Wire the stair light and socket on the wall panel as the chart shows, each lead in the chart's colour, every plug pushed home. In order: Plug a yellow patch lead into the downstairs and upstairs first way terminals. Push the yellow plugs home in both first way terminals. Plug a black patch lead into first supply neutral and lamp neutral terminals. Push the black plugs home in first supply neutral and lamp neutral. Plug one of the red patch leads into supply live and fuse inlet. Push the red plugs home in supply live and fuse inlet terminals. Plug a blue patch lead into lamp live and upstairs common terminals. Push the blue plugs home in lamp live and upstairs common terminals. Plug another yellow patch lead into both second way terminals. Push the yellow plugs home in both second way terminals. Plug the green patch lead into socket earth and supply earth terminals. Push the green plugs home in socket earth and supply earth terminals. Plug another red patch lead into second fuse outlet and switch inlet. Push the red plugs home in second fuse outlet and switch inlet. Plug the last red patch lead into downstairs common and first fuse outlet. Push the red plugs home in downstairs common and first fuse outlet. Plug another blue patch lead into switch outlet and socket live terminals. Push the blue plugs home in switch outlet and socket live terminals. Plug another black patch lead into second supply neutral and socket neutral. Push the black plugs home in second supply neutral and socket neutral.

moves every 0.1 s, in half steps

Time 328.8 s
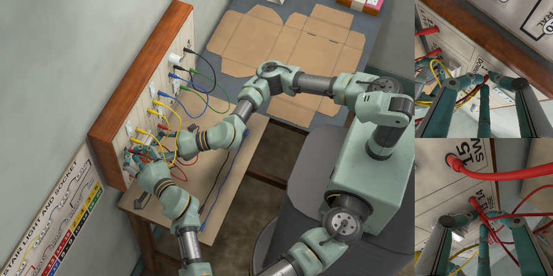C560 R455863442406534496523554419021t500480648i515509647m484509646e549850503 L446827421442527577421458455012t500519648i511497643m489495644e505815310

R504496501499502502500t500502499 L506496502m503498499
Li498498500
hold
Li498498500m502499500
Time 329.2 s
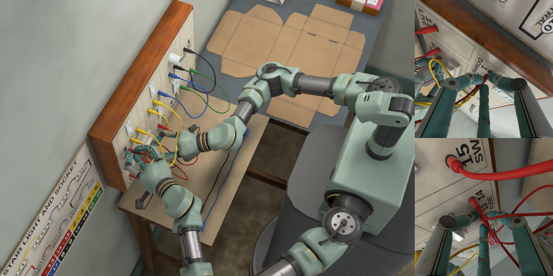C560 R455863442406534497522554419020t500482647i515509647m484509646e550851503 L447827421441526576422457454011t500517648i511496643m489494644e505816310

hold
Lt500504499i501496500m499497500
Li504494502m497496501
Li506492503m495495502
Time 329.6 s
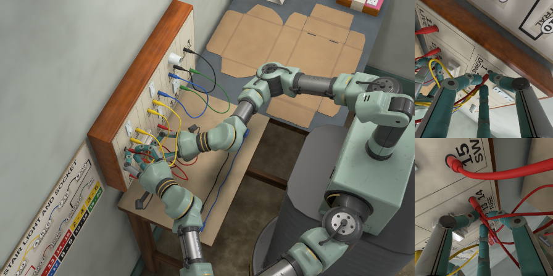C560 R455863442406534497522554419020t500482647i515509647m484509646e550851503 L447827421441526576422457454016t500520647i512493644m488492644e505816310

Lt500501500i507493503m494495503
L504496501i504498502m496498502
Li502501501m498500501
Lt500499500i500502500
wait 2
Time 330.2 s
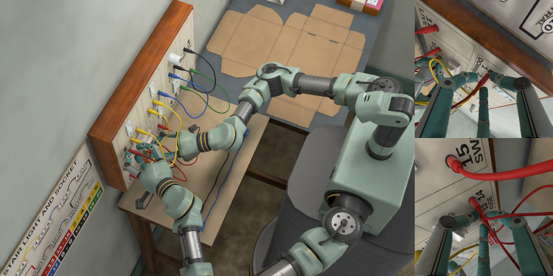C560 R455863442406534497522554419020t500482647i515509647m484509646e550851503 L447827422441526576422457454025t500520647i518489647m482489647e505816310

hold
Lt500493500i492505500m508505500
Li486509492m515509492
Li486509492m515509492
Li486508491m514509491
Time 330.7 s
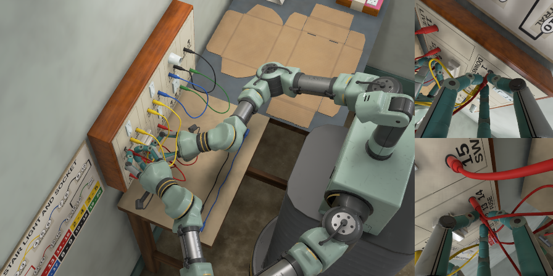C560 R455863442406534497522554419020t500482647i515509647m484509646e550851503 L447827421441526576422457454009t500515648i511496644m490496644e505816310

Lt500497499i485506491m515507491
Lt500495498i485505491m515505491
Lt500492496
Lt500490495
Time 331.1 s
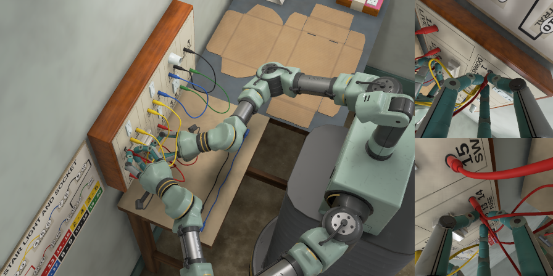C560 R455863442406534497522554419020t500482647i515509647m484509646e550851503 L447827421441526576422457454008t500515647i510497643m490497644e505816310

Lt500489494
Lt500488494
hold
hold
L501498503
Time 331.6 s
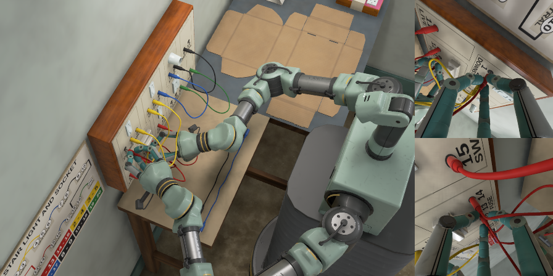C560 R455863442406534497522554419020t500482647i515509647m484509646e550851503 L447827421441526576422457454008t500514646i510496643m490496644e505816310

L499496504
L496496505
L495494507
L495496507
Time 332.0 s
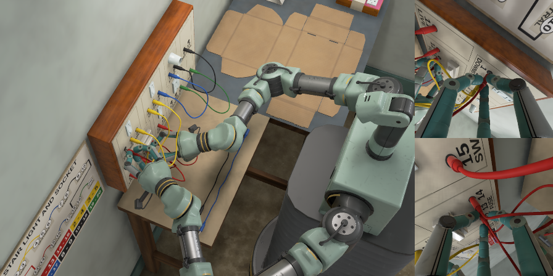C560 R455863442406534497522554419020t500482647i515509647m484509646e550851503 L446827422441526576422457454008t500513646i510495643m491495644e505816311

L495496507
hold
hold
hold
Lt500500501i492503496m508503496
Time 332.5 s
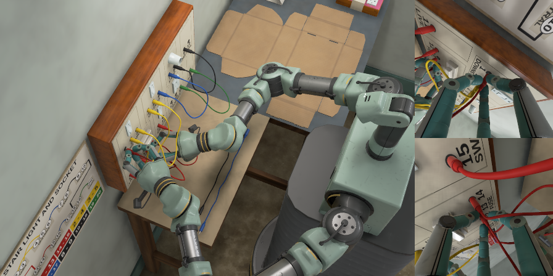C560 R455863442406534497522554419020t500482647i515509647m484509646e550851503 L445826422441526576422457454008t500513646i510495643m490495644e504816311

Lt500501500i499500500m501500500
Lt500501500i501499500m499499500
Lt500501499
hold
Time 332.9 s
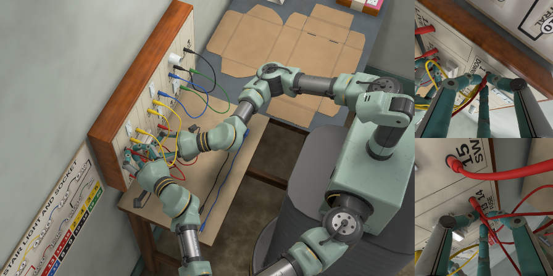C560 R455863442406534497522554419020t500482647i515509647m484509646e550850503 L445827422441526576422457454012t500515646i512493644m489493644e504816311

hold
L506496500
R504496500 L509496499
L510496497
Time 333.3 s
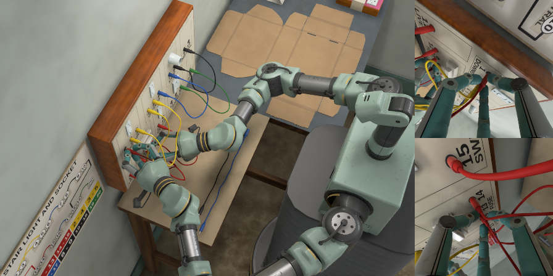C560 R455863442406534497522554419020t500482647i515509647m484509646e550851503 L445827422441526576422457454012t500516646i512493644m489493644e504816311

L510496497
hold
L506496500i499501499m500501499
hold
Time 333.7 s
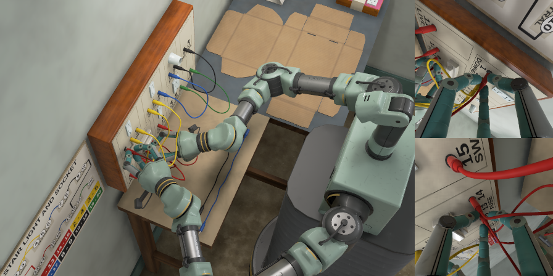C560 R455863442406534497522554419020t500482647i515509647m484509646e550851503 L446826422441526576422457454012t500516646i512493644m489494644e505816311

hold
hold
hold
Rt500505500i495497500m504498500 Lt500496501i505496503m499499503
hold
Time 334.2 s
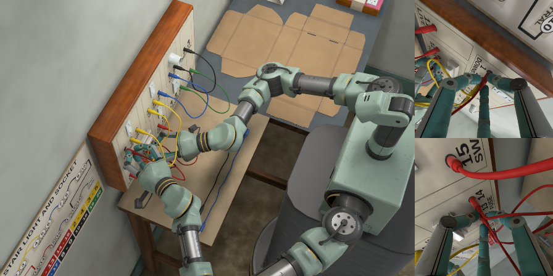C560 R455863442406534497522554419016t500484647i513508647m486508647e550851503 L446826422441526576422457454013t500514647i514492645m487494645e505816311

Rt500505500i495497500m504497500 Lt500501500m500499502
Rt500505500i495497499m504497500 Li502499501m503501501
Rt500501500i499499499m504497500 Lm504502501
Rt500505498i492495496m506496497 Lm504502500
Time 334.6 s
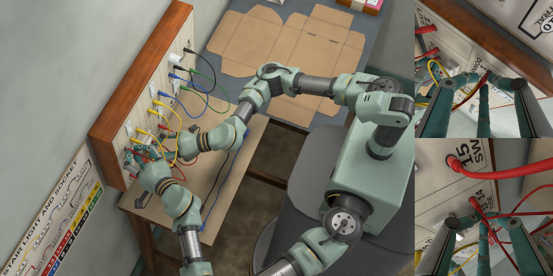C560 R456863442406534497522554419010t500487647i511507647m489506647e550851503 L446826422441526576422457454015t500516646i517490646m490494647e505816311

Rt500516492i479488487m519489488 Lt500501500m505503499
Rt500521488i474485482m524486482 Lm506503499
R503498499 Lt500495498i494504497m507504496
Lt500485493i482511490m518511487
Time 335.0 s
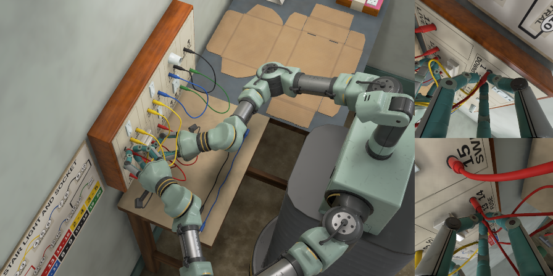C560 R455863442406533497522554419006t500490646i509505647m489505646e550851503 L446826422441526576422457454009t500514645i514492645m493497646e505816311

Lt500477486i472516480m527516475
Ri474486481m525487482 Lt500478486i473516479m529516474
Rt500522487i472484478m528485479 Lt500482489i476514482m526513478
Rt500524484i469483474m530484475 Lt500481488i474516479m528514475
Rt500525484i468482473m531483474
hold
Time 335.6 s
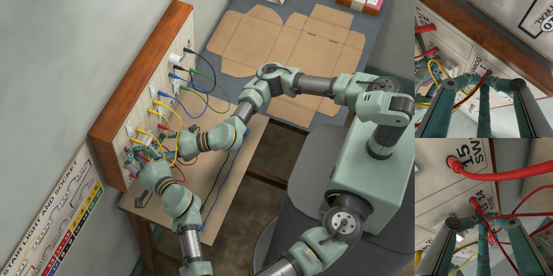C560 R455863442406533497522554419005t500490646i509505646m489504646e549851502 L446826422441526576422457454004t500511644i512492644m494498645e505816311

Lm528513476
hold
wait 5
R501498498 L502498501
R497498501 L497498501t500482489m529512476
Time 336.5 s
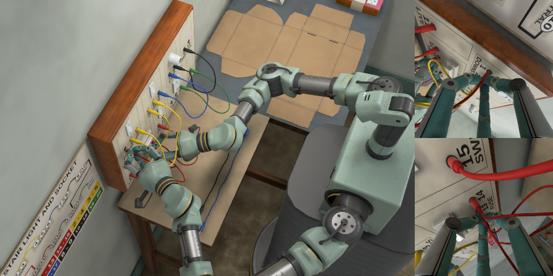C560 R455863442406533497522554419005t500490646i509505646m489504646e549851502 L446826422441526576422457454004t500510644i512492644m494498645e505816311

R494498504 L492498503
R488498508 L487498506
R483498511 L483500506
R480498512 L479500509i473518478
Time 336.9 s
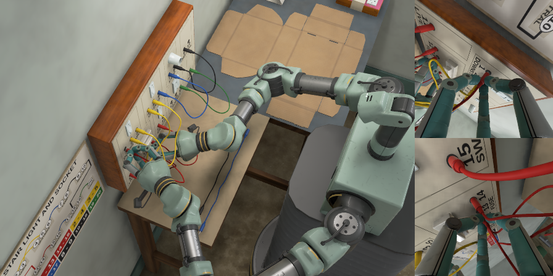C560 R454863443406533497522554419002t500494644i508507647m490498644e549850502 L446826422441526577422457454004t500509643i512491644m495497645e504815311

R481500510 L477502508
R483500504t500516489m529492479 L477502508t500485491i474520477
Ri471484475 Lt500484490i475519479m526517476
Rt500491504i502501501m504507503
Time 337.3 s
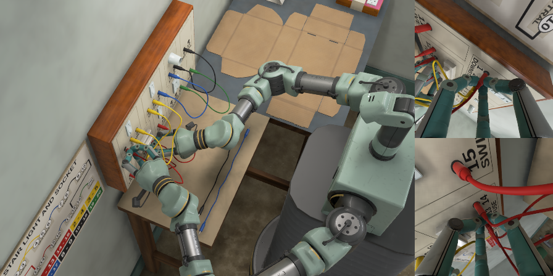C560 R453863445406534497522554419000t500498642i507504645m491496643e549849503 L445825422441526577422457454003t500507641i510488644m496496644e504815312

hold
R493500497t500492504 L487508506t500486492i478522480m525513478
Rm508503500 Li485520485m523514479
Rt500497501i499501500m503502500 Lt500488493i486517487m521513481
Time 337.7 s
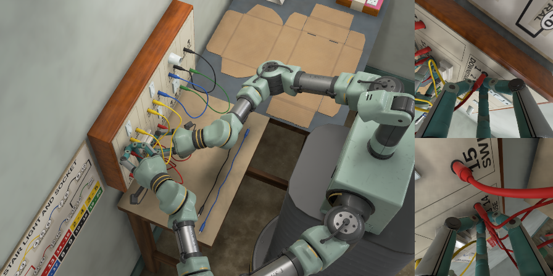C560 R452863445406533497522554419005t500491646i511504647m490499647e549849503 L443825424441525577422457454000t500506641i501488640m498498643e503815313

Rt500495501i501503500m499504500 L496510494t500496499i494512495m510506492
R499502497t500493501i504504500m495507500 L497510492t500507504i506505503m494497501
Rt500492501i504505500m495510500 L501510492t500511506i513501506m487494503
R501500498t500492502i504504500m495508500
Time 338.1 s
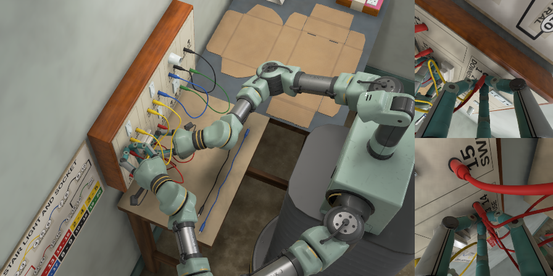C560 R452863444406534496522554419013t500487645i514507647m486504647e549849502 L443826423441526576422457454008t500513645i506487644m492496645e503815313

R500498500t500493502m497505500 Lt500507503i511502503m492495502
R502496501t500493503i501501500m499502500 L506496500t500507502i506503501
R504494500 L511496500t500507502i502502500
R510494497t500493503 L516494498
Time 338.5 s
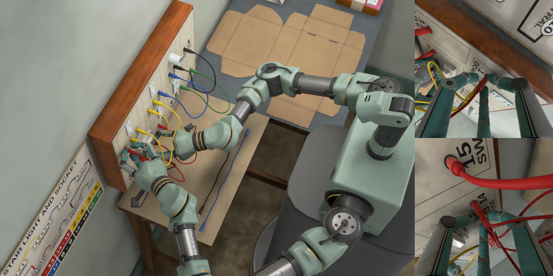C560 R452863443406534496523554419020t500483646i516509647m484509647e549850502 L444827423441526576422457454020t500518646i516491647m484491647e504816312

R517494496t500494502 L521496495t500505502
R524496494 L524496492t500501501
R526496493t500499500 L526496495500500500500t500498499
R524496492t500503499 L519496495t500496499
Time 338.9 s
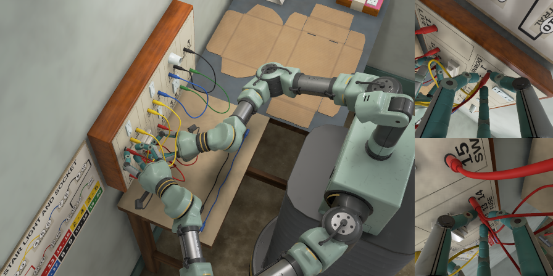C560 R456863442406534496522554419023t500478648i516509647m484509647e550851502 L447826421441526576422458454022t500521648i516491647m484491647e505816310

Rt500504499 L513496499t500497499
hold
hold
hold
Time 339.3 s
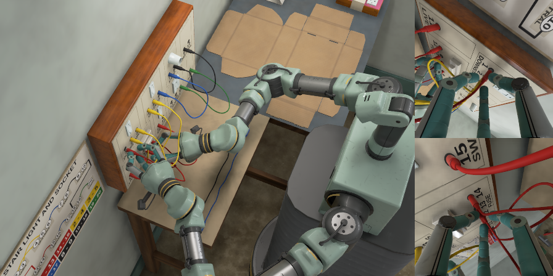C560 R457863441406534497522554419021t500482647i516509647m484509647e550852502 L448826421441526576422458454021t500518647i516491647m484491647e505816310

R504498500500504504500 L504498501501494503500
R505498498501510509500 L506500502505488504500
R503500497499518514500 L507500505510480506500
R501500496499524519500 L505500504515472510500
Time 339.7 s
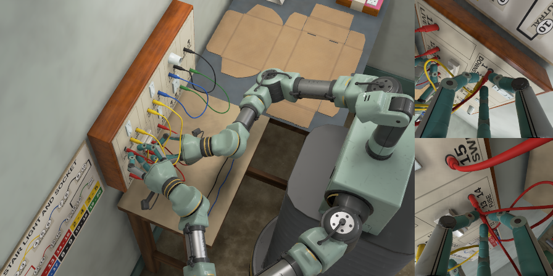C560 R457863441404528503513555417021t500482647i516509647m484509647e550855500 L448827421434522572427458446021t500518647i516491647m484491647e505819311

R503502497498526523500 L506500507517468511500
R503500499498526523500e500538451 L504498506517468511500
R499498502498522521500 L502496507515472510500
R495498502499516514500 L498496506512478509500
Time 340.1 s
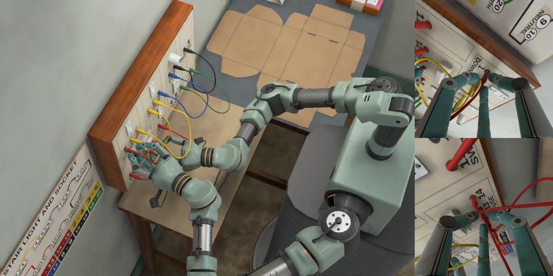C560 R457863441403516518493554416021t500482647i516509647m484509647e550862491 L448827422420510560442460429021t500518647i516491647m484491647e502827316

R492500503499510508500 L495498507
R491498505 L493498506504494501500
R494496504 L494498504
hold
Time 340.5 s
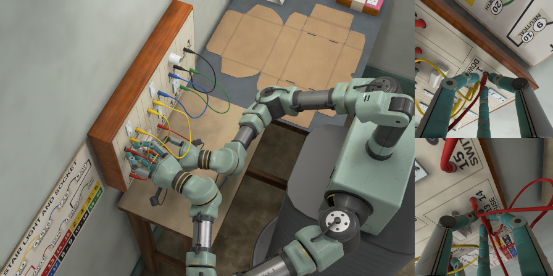C560 R455864442403514521490554416021t500482647i516509647m484509647e550863488 L446827422418508557445461426021t500518647i516491647m484491647e500830320

hold
hold
R503496503t500505500i496497500m504497500 Lt500495500i496502500m504502500
Ri495497500m505497500 Li495503500
Rt500506500i495497500m505497500 Lt500495500m504503500
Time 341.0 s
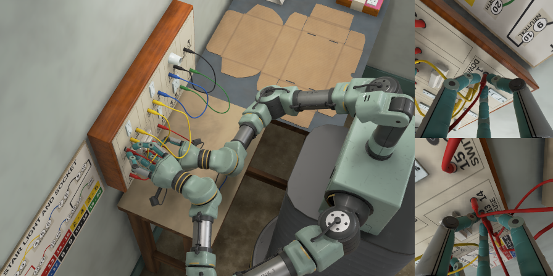C560 R455863442403514521490554416013t500486647i512507647m488507647e550863489 L446827422418508557445461426013t500514647i513493647m487492647e500830320

Rt500506500i495497500m506497500 Lt500494500i495503500m505503500
Rt500506500i495497500m505497500 Li495503500
Rt500505497i493496496m507496496 Lt500500499i499501500m505503500
Rt500516491i479488486m521488486 L501498503t500494497i492505495m507504496
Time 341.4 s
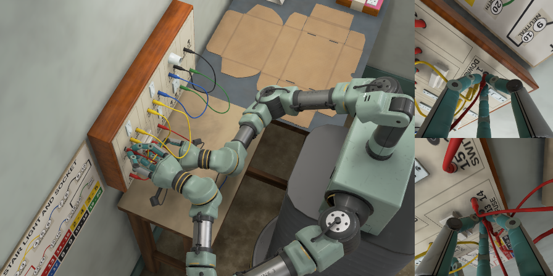C560 R455863442403514521490554416007t500489647i511506648m490505648e550863489 L446827422418508557445461426008t500512647i511493648m490495648e500830320

R501498503t500525484i469482475m531482475 L501498503t500483491i480512486m519511487
Rt500528482i466481471m534481471 Lt500476485i471517476m527515477
Lt500481488i476514482m522512483
Lt500482489
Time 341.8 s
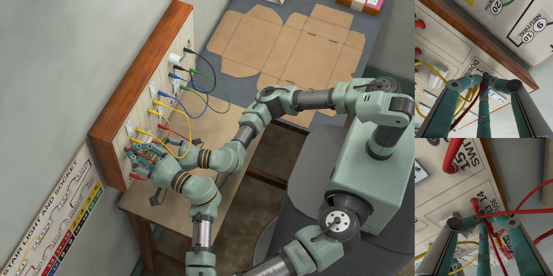C560 R455863442403513521490554416004t500492646i510506647m491505647e550863489 L446827422418508556445461426005t500509646i510494647m491495646e500830320

Lm521512484
R499498502 L500498504
R494498504 L495498507
R488496508 L489496506t500481489i475515481m523513483
R485498511 L484498509t500479487i473517478m526515480
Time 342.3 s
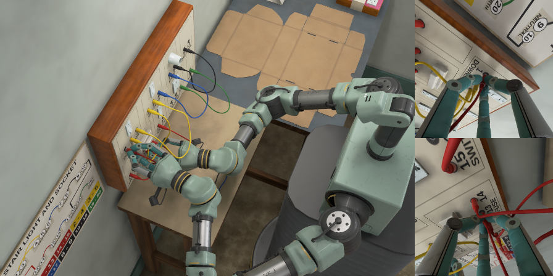C560 R454863442403513520490554416004t500492646i510506647m491505647e550863489 L445827422418508557445461426005t500509646i510494647m491495646e500830320

R482498512 L481498510t500477485i470519474m528516476
R480498512 L481500510t500476484i469519473m529517474
R482498512
Lm529516475
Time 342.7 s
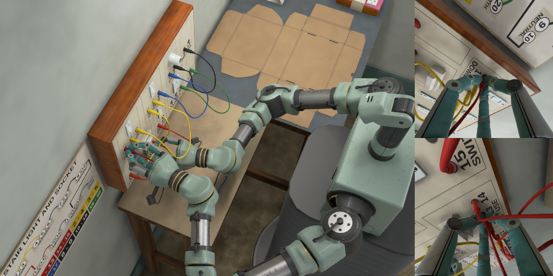C560 R453863443403514520490554416004t500492646i510506647m491505647e549862489 L444827423418508557445461426004t500509645i509493646m492495646e500830321

hold
hold
R493500506t500523484i469482474m531482474 L493500506t500486493i482512488m518510488
R496500505t500512492i481488486m519489486 L496500505t500499499i498501499m502501499
R499500504t500497499i498498497m501499497 L500498504t500501500i501500500m499500500
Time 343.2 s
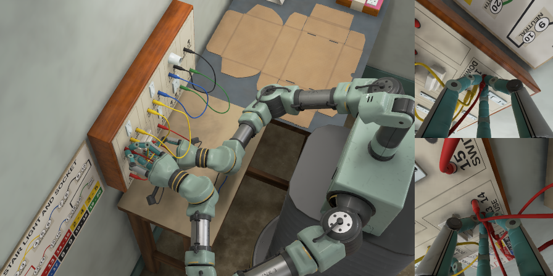C560 R453863443403514520490554416005t500491646i510506647m491505647e549862489 L444827423418508557445461426006t500510646i510493647m490494646e500830321

R501498503t500490501i506503500m494504500 L503498503t500502500i502499500m498499500
Rt500490501i506504500m493504500 Lt500503500i503499500m498499500
R504496500t500491501i506504500m494504500 L506498500t500505500i504498500m496497500
R514494497t500498500i503502500m497502500 L514496497t500505500m496497500
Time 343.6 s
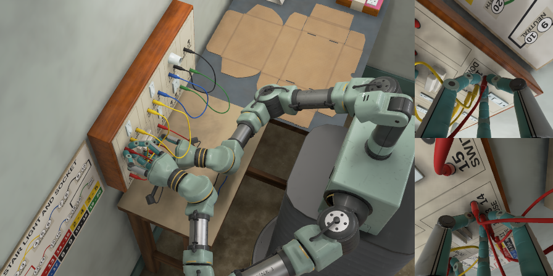C560 R452864443403514521490554416022t500480647i516509646m484509646e549862489 L443827424418508557445461426015t500515646i514491647m487493646e499830321

R520494493i501500500m500501500 L520494493t500505500
R524496492t500502500 L525494491t500502500
R525498491m501499500 L525496491i501500500
R520498493i499500500 L520496493
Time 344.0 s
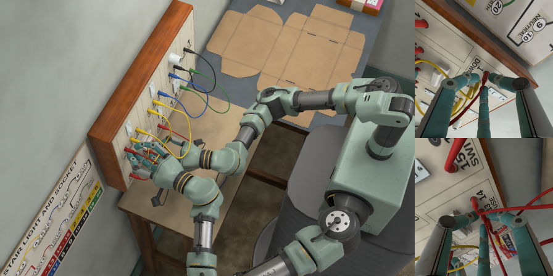C560 R456863442403514520490554416021t500482646i516509646m484509646e551864489 L447827422418508557445461426020t500518646i515491647m485491646e501830319

L512496496
L506496500
hold
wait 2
R504496500e491482507
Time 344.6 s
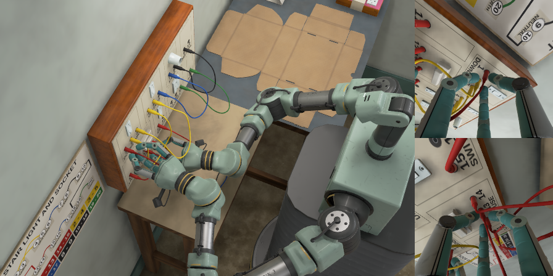C560 R457864441403514521490554416020t500482646i515509646m485509646e551865488 L448827421418508557445461426020t500518646i515491647m485491646e501830319

Re482460514
Re473440519
Re469430518
Re469428514
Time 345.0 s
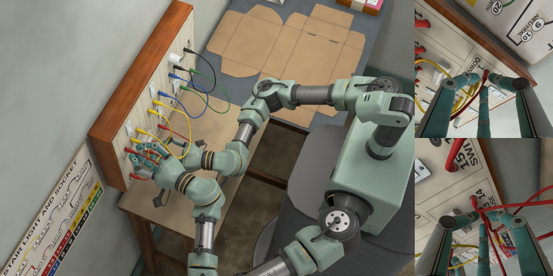C560 R457864441403513520490554416020t500482646i515509646m485509646e547856491 L448827421418508557445461426020t500518646i515491647m485491646e501830319

Rt500494500i505503500m495503500e472430511 L504498501498502499500t500505500i505498500m495497500
R503496503499496497500t500492500i507504500m493504500 L504496500498506499500t500508500i507496500m493496500
R503494503498488493500 L503496499497512497500
R505496504494480487500 L503494497497520492500
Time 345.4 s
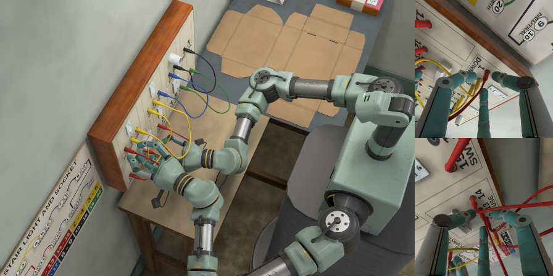C560 R457863441403516516494553416034t500475647i521513646m479512646e544846494 L448827421421510560441460429034t500525646i521487647m478487646e502829317

R505494504493474484500 L503494499494528489500
R506494507492472482500 L502492494492534486500
R510490508492472482500 L501492492492534486500
R517486511494478487500e513448548 L501490486496528488500
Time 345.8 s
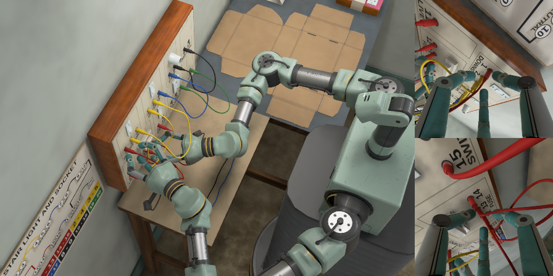C560 R458863442404527499514549414036t500474647i522513646m478513646e545838504 L448826421435519574426463444036t500526646i522487647m478487646e505822310

R526482510495484491500 L504486480497520492500
R536478508 L508478475500512496500
R542474502499498497500 L514470471499506497500
R546474497501502498500 L523464468499500497500
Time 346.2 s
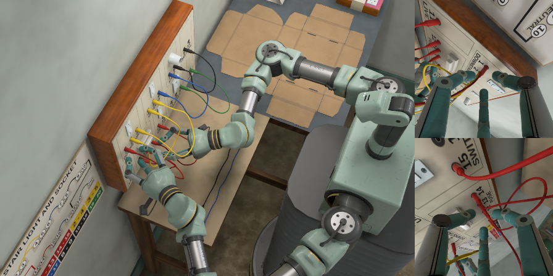C560 R464860443405529494520547414036t500474647i522513646m478513646e548833510 L450823416441521578421466450036t500526646i522487647m478487646e509817305

R548478493501506496500 L528464462494496498500
R559486493502512490500 L526478456490488494500
R571492494502518484500e489508479 L522496450484482492500
R587494491504526480500e483518467 L522522450479476488500
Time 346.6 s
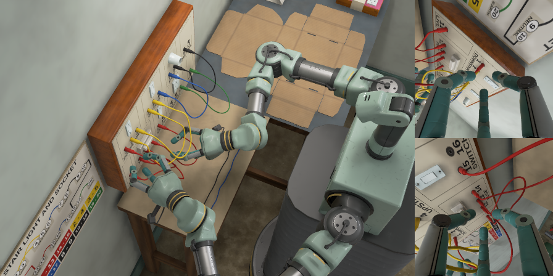C560 R475858442407536502516547413036t500474647i522513646m478513646e548833509 L453821407436529572423465446036t500526646i522487647m478487646e514813300

R598498491503530475500e474508451 L522540455475472486500
R606500492504532474500e465476446 L529554464474470485500
R605498496506532474500e457418440 L534556475474470483500
R605502500505532476500 L540558486472472483500
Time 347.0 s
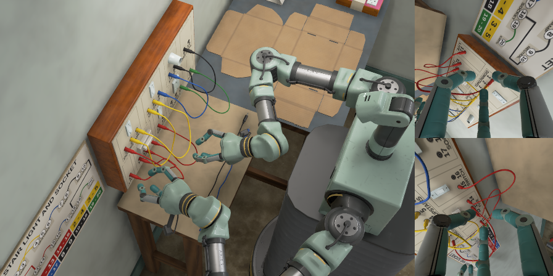C560 R493858441415550519507547412036t500474647i522513646m478513646e542830501 L458831400429545553430463438036t500526646i522487647m478487646e514812300

R603506511506532474500e466310418 L542558491471472480500
R600514524506534474500e480304419 L543556495472474478500
R595516542507538472500e495340429 L542552497472474478500
R592528551505538472500e503418460 L541552499470476478500
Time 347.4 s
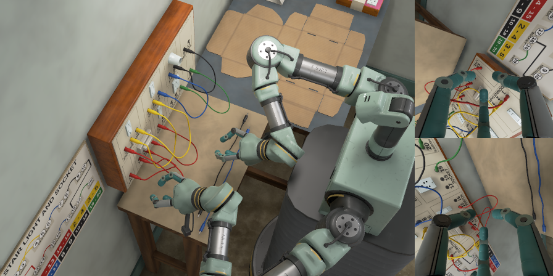C560 R511862446430561537497550413036t500474647i522513646m478513646e538798487 L465842398429562533436461434036t500526646i522487647m478487646e507809308

R582532560505536472500e505464483 L540552503470476478500
R572540567505534472500e504488506 L541556505470474478500
R564542572505534472500e506506524 L543560504471472480500
R558544577505534472500e508518540 L548564504470472484500e459462604
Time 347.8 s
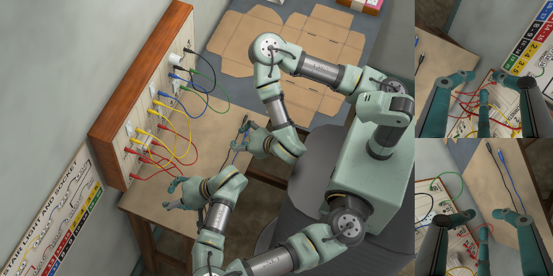C560 R524870459450570552488553416036t500474647i522513646m478513646e539793486 L473854398435575509441457431036t500526646i522487647m478487646e499803322

R555546580504534474500e510528551 L552568503470470488500
R550546582504534474500e514536563 L555572502471468493500
R544548584504534474500e517542565 L557576503472466495500
R542548585504534474500e523546573 L556578505474466496500
